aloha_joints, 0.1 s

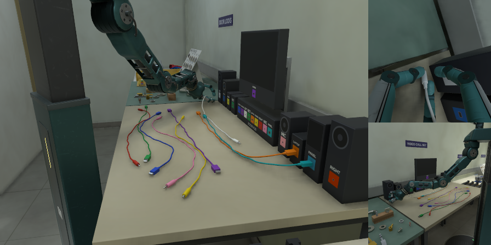R joints -24 38 56 15 -47 68, 732 234 878, 86 -14 -49, 10 -90 43, 22, tips 0 -19 152, 16 9 153, -17 10 153. Torso joints 645. Base. Camera -306 -849 1210, 58 75 -30, 79 -62 -3
[-0.415, 0.666, 0.983, 0.266, -0.821, 1.193, 0.15, 0.000, -0.019, 0.152, 0.016, 0.009, 0.153, -0.017, 0.010, 0.153, 0.645, 0.000, 0.000, 0.000]

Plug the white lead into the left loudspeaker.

[-0.409, 0.676, 0.979, 0.288, -0.853, 1.181, 0.14, 0.000, -0.019, 0.152, 0.017, 0.009, 0.152, -0.016, 0.009, 0.152, 0.645, 0.000, 0.000, 0.000]
